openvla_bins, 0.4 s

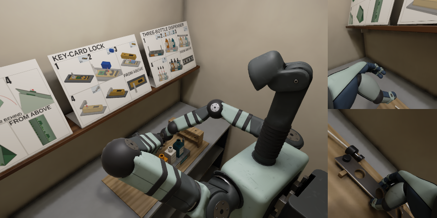R -82 250 1125, -9 86 50, -76 -38 52, 36, tips 13 14 105, 17 62 106, 3 62 106, -11 62 103. L -215 211 830, -30 14 94, 92 -23 33, 47, tips 13 -9 104, 20 -69 105, 5 -69 105, -8 -34 55. Base. Camera 866, -1 -83 -56

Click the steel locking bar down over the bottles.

134 105 107 128 127 126 59 129 139 126 128 123 127 128 126 127 128 128 128 128 128 128 128 128 128 150 128 128 128 128 128 128 128 128 128 128 128 128 128 128 128
